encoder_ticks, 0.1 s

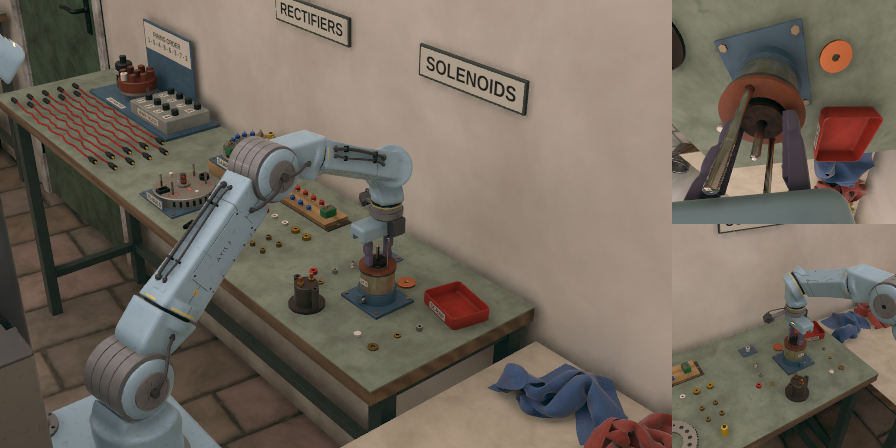R joints -10 45 -4 70 -19 77 74, 677 88 106, -1 0 -100, 100 0 -1, 39. Torso joints 489. Camera -399 -1164 1080, 53 70 -48, 79 -61 -1
1933,2561,2004,2842,1833,2929,2893,39,489

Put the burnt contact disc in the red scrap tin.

1932,2558,2004,2838,1831,2937,2890,33,489
